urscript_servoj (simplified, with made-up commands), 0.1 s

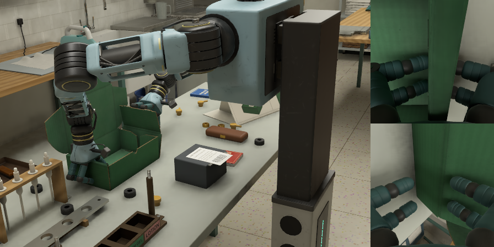R joints 56 45 -84 81 126 -48 -85, 480 -84 74, -2 79 -62, -2 62 79, 41, tips 19 -29 113, 19 29 113, -19 28 113, -19 -29 113. L joints 85 32 -125 82 -87 55 140, 472 196 1, -6 3 -100, 1 100 3, 3, tips 19 10 107, 19 -9 108, -19 -10 108, -19 9 108. Torso joints 817. Base. Camera -419 1114 662, 48 -80 -36, -86 -50 -4
right: servoj([0.9812, 0.7872, -1.4642, 1.4143, 2.1938, -0.8415, -1.4888])
right: rq_move(162)
right: set_thumb([0.019, -0.029, 0.113])
right: set_index([0.019, 0.029, 0.113])
right: set_middle([-0.019, 0.028, 0.113])
right: set_ring([-0.019, -0.029, 0.113])
left: servoj([1.4824, 0.5501, -2.1855, 1.4306, -1.5253, 0.9657, 2.4407])
left: rq_move(249)
left: set_thumb([0.019, 0.010, 0.107])
left: set_index([0.019, -0.009, 0.108])
left: set_middle([-0.019, -0.010, 0.108])
left: set_ring([-0.019, 0.009, 0.108])
set_torso([0.817])
set_base([0.000, 0.000, 0.0000])

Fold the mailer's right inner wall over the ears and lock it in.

right: servoj([1.0693, 0.7160, -1.5598, 1.4469, 2.1331, -0.7685, -1.3449])
right: rq_move(161)
right: set_middle([-0.019, 0.029, 0.113])
right: set_ring([-0.019, -0.028, 0.113])
left: servoj([1.4560, 0.5321, -2.1783, 1.3853, -1.4950, 0.9756, 2.4078])
left: rq_move(255)
left: set_thumb([0.019, 0.000, 0.099])
left: set_index([0.019, 0.006, 0.095])
left: set_middle([-0.019, 0.005, 0.095])
left: set_ring([-0.019, -0.005, 0.094])
set_base([0.000, 0.000, 0.0001])
